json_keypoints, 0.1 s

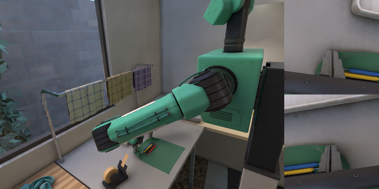R 530 -60 31, 15 -1 -99, 1 -100 1, 2. L 529 126 31, 16 0 -99, 0 -100 0, 2. Base. Camera -40 773 730, 56 -75 -34, -81 -58 -5
{"right": {"points": [512.1, -59.5, 149.5, 529.8, -49.3, 30.8, 530.1, -70.9, 30.9]}, "left": {"points": [510.4, 125.8, 149.3, 529.2, 114.9, 30.8, 529.1, 136.5, 30.8]}, "base": [0.0, 0.0, 0.000]}

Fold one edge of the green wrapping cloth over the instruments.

{"right": {"points": [495.1, -59.6, 153.6, 522.5, -49.9, 36.7, 522.8, -70.4, 36.9]}, "left": {"points": [492.4, 125.3, 153.3, 520.9, 114.8, 36.7, 520.9, 135.8, 36.7]}}
